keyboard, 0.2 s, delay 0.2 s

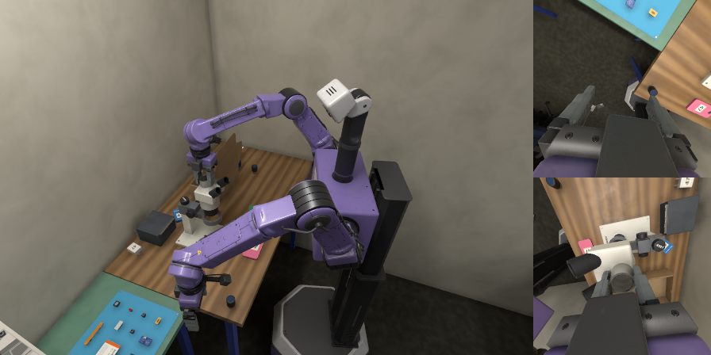R -213 745 887, 0 100 0, -94 0 35, 40. L -181 857 454, 0 100 0, 6 0 100, 94. Base. Camera 1084, 1 63 77, 100 -2 0

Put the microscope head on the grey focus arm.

R> d1 f8 x11
